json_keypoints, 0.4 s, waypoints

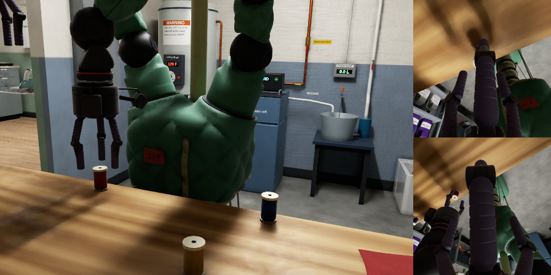R 531 -173 1172, 0 0 -100, 0 -100 0, 102. L 475 2 960, 0 0 -100, 0 -100 0, 58. Camera 1004 427 1166, -91 -35 -23, -36 93 2
{"right": {"points": [530.8, -173.1, 1292.5, 530.5, -112.1, 1172.5, 530.6, -234.0, 1172.4]}, "left": {"points": [475.6, 2.2, 1080.2, 475.2, -37.2, 960.3, 475.2, 41.0, 960.1]}}

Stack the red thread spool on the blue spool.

{"right": {"points": [530.8, -173.1, 1292.3, 530.5, -112.1, 1172.3, 530.7, -234.1, 1172.3]}, "left": {"points": [476.2, 3.4, 1042.1, 475.6, -17.4, 922.1, 475.6, 23.9, 922.1]}}
